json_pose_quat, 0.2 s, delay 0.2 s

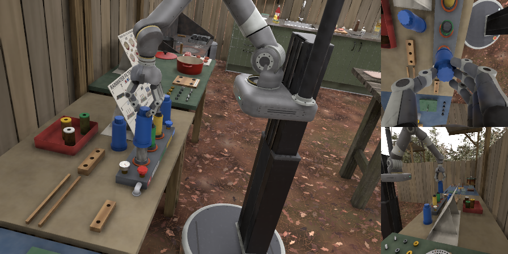R 538 134 294, 0 0 -100, -98 18 0, 36, tips 0 -29 175, 30 22 177, 0 31 179, -30 24 177. Base. Camera 476 1195 813, -10 -87 -48, -99 5 12
{"arm": {"position": [0.538, 0.134, 0.294], "rotation": [0.001, 0.639, -0.770, -0.002], "gripper": 0.036, "thumb": [0.000, -0.029, 0.175], "index": [0.030, 0.022, 0.177], "middle": [0.000, 0.031, 0.179], "ring": [-0.030, 0.024, 0.177]}, "base": [0.000, 0.000, 0.000]}

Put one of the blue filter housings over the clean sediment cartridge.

{"arm": {"position": [0.538, 0.135, 0.240], "rotation": [-0.001, 0.680, -0.733, 0.001], "gripper": 0.022, "thumb": [0.000, -0.022, 0.173], "middle": [0.000, 0.019, 0.176]}}
